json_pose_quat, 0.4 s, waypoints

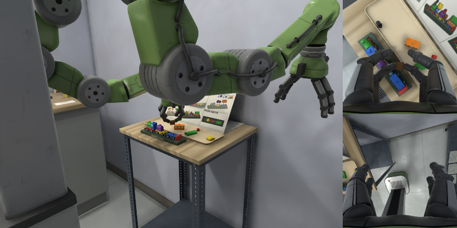R 591 -289 205, 14 9 -99, -19 -97 -12, 126, tips 18 -74 147, 18 74 147, -18 74 147, -18 -74 147. L 516 211 84, 30 37 -88, 79 -61 1, 32, tips 18 24 147, 18 -24 147, -18 -16 145, -18 16 145. Base. Camera -179 -492 389, 67 68 -28, 70 -71 -4
{"right": {"position": [0.591, -0.289, 0.205], "rotation": [0.052, -0.992, 0.100, -0.063], "gripper": 0.126, "thumb": [0.018, -0.074, 0.147], "index": [0.018, 0.074, 0.147], "middle": [-0.018, 0.074, 0.147], "ring": [-0.018, -0.074, 0.147]}, "left": {"position": [0.516, 0.211, 0.084], "rotation": [0.103, -0.869, -0.430, -0.224], "gripper": 0.032, "thumb": [0.018, 0.024, 0.147], "index": [0.018, -0.024, 0.147], "middle": [-0.018, -0.016, 0.145], "ring": [-0.018, 0.016, 0.145]}, "base": [0.000, 0.000, 0.000]}

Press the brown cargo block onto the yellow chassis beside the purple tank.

{"right": {"position": [0.592, -0.289, 0.205]}, "left": {"position": [0.481, 0.219, 0.084], "rotation": [0.154, -0.734, -0.635, -0.185], "middle": [-0.018, 0.000, 0.138], "ring": [-0.018, 0.001, 0.138]}}
